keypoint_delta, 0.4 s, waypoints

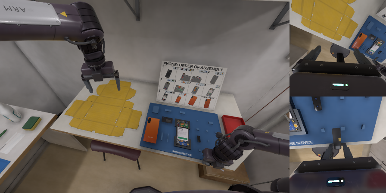R 329 684 162, 0 100 0, 98 0 -21, 33. L -177 364 382, 0 100 0, 99 0 13, 110. Base. Camera 703, 0 74 68, 100 0 0

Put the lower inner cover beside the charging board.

R500496500510500498489499503 L500500500 B500500500
